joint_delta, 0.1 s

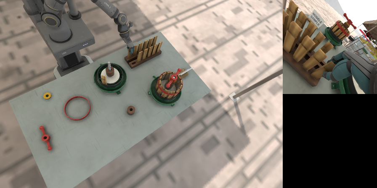R joints -61 27 -7 106 -51 35 95, 395 340 868, 0 0 -100, 100 0 0, 12, tips 13 27 105, 20 51 106, 5 53 105. Torso joints 507. Base. Camera 953 -88 1775, -25 32 -92, 56 82 13

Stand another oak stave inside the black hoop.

R498508500494498498505488t500504500i500493500m500494500 B500500500
